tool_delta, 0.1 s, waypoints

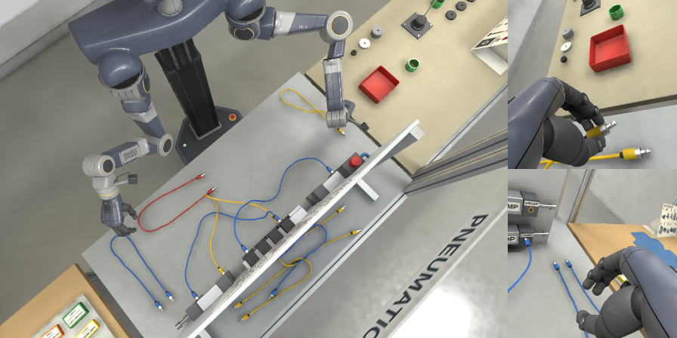R -411 1070 72, 24 94 -23, -9 -21 -97, 27, tips 15 26 124, 24 68 126, 6 68 125, -10 41 66, -22 39 60. L 391 1236 526, 13 99 -4, -46 3 -89, 9, tips 14 -35 124, 23 -59 126, 6 -59 125, -10 -42 56, -22 -41 51. Base. Camera 2173, 0 97 24, 100 0 0

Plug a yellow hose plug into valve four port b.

R496502501501501501500 L498503498499500501491t503475490i498513495m500511495r500500500l501501501 B500455510
